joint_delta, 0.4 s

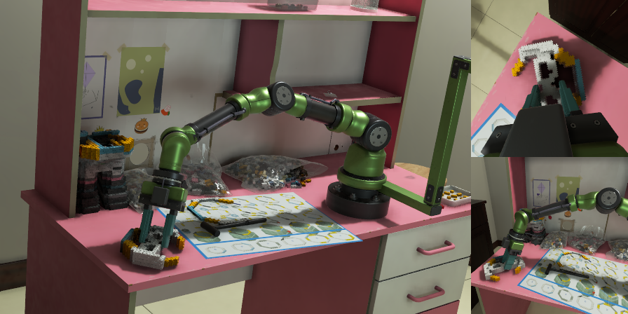R joints 14 69 30 45 -30 60 -59, 661 24 27, 31 26 -91, 67 -74 2, 39. Camera 1534 1339 744, -60 -74 -31, -79 60 12

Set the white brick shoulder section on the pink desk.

R500509500492501502496461
